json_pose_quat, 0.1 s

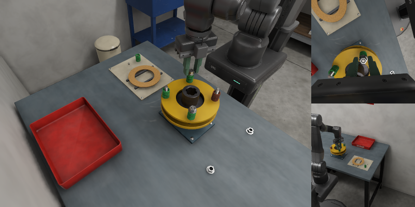R 439 2 169, -1 0 -100, -92 40 1, 25. Base. Camera 843 299 581, -41 -49 -77, -76 65 -1
{"arm": {"position": [0.439, 0.002, 0.169], "rotation": [0.003, 0.548, -0.836, -0.003], "gripper": 0.025}, "base": [0.000, 0.000, 0.000]}

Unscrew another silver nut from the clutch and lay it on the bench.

{"arm": {"rotation": [0.000, 0.334, -0.943, 0.000], "gripper": 0.008}}
